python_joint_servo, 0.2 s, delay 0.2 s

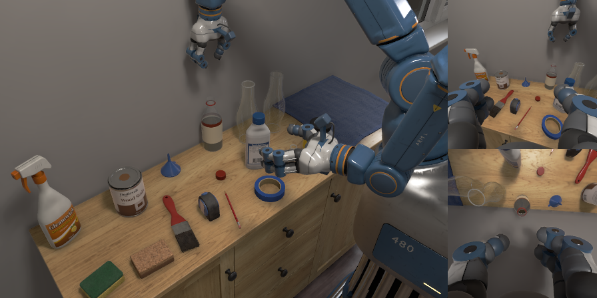R joints 52 15 -30 88 3 54 -74, 134 -680 1069, -1 -10 -99, 100 -9 0, 36, tips 0 -30 115, 15 29 117, -15 29 116. L joints -57 59 -8 127 -29 -69 91, 265 -312 1037, 15 -97 -17, -99 -16 3, 88, tips 0 56 116, 15 -55 117, -15 -55 117. Torso joints 219. Camera 785 53 1552, -53 -55 -64, -71 70 -2
right.servo_j([0.905, 0.263, -0.517, 1.530, 0.045, 0.939, -1.300])
right.gripper.move(0.036)
right.move_thumb(0.000, -0.030, 0.115)
right.move_index(0.015, 0.029, 0.117)
right.move_middle(-0.015, 0.029, 0.116)
left.servo_j([-0.986, 1.031, -0.135, 2.221, -0.510, -1.201, 1.594])
left.gripper.move(0.088)
left.move_thumb(0.000, 0.056, 0.116)
left.move_index(0.015, -0.055, 0.117)
left.move_middle(-0.015, -0.055, 0.117)
torso.move(0.219)

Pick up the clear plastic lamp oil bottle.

right.servo_j([0.905, 0.264, -0.516, 1.532, 0.045, 0.937, -1.301])
right.gripper.move(0.040)
right.move_thumb(0.000, -0.032, 0.116)
right.move_index(0.015, 0.031, 0.117)
right.move_middle(-0.015, 0.031, 0.117)
left.servo_j([-0.986, 1.066, -0.130, 2.201, -0.529, -1.248, 1.567])
left.gripper.move(0.089)
left.move_index(0.015, -0.054, 0.117)
left.move_middle(-0.015, -0.054, 0.117)
